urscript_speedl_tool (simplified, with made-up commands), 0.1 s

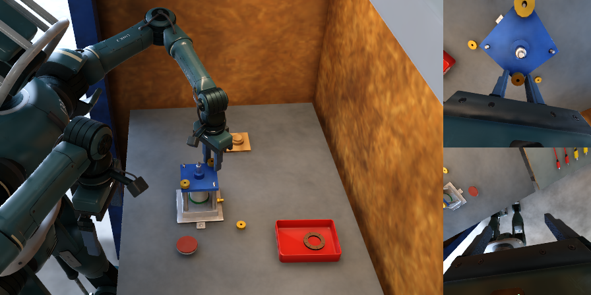R -205 739 627, 0 100 0, -17 0 -98, 110. L -11 969 1048, -1 100 0, -66 0 76, 34. Base. Camera 1105, 1 66 75, 100 -2 0

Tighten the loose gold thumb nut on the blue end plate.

right: speedl(in_tool([0.000, 0.000, 0.000, 0.00, 0.00, 0.00]), a=5)
right: rq_move(0)
left: speedl(in_tool([0.000, 0.000, 0.000, 0.00, 0.00, 0.00]), a=5)
left: rq_move(255)
set_base([0.000, 0.000, 0.00])
